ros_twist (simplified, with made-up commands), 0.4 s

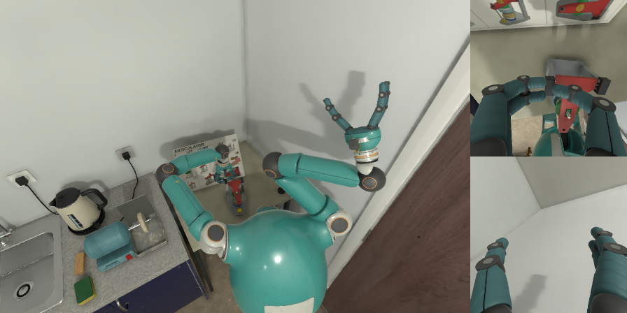R 129 -208 1682, 63 14 77, -56 -61 56, 126, tips 0 -75 146, 12 74 147, -12 74 147. L 463 156 984, 0 1 -100, 8 -100 -1, 8, tips 0 14 130, 12 -11 130, -12 -11 130. Base. Camera -383 168 2045, 69 -6 -72, -14 -99 -5

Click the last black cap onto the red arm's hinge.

right_twist: {linear: {x: 0.000, y: 0.000, z: 0.000}, angular: {x: 0.00, y: 0.00, z: 0.00}}
right_gripper: {position: 0.126}
right_thumb: {thumb_x: 0.000, thumb_y: 0.000, thumb_z: 0.000}
right_index: {index_x: 0.000, index_y: 0.000, index_z: 0.000}
right_middle: {middle_x: 0.000, middle_y: 0.000, middle_z: 0.000}
left_twist: {linear: {x: -0.001, y: -0.005, z: -0.004}, angular: {x: 0.00, y: 0.01, z: -0.03}}
left_gripper: {position: 0.000}
left_thumb: {thumb_x: 0.000, thumb_y: 0.000, thumb_z: 0.000}
left_index: {index_x: 0.000, index_y: 0.000, index_z: 0.000}
left_middle: {middle_x: 0.000, middle_y: 0.000, middle_z: 0.000}
cmd_vel: {linear: {x: 0.000, y: 0.000}, angular: {z: 0.000}}
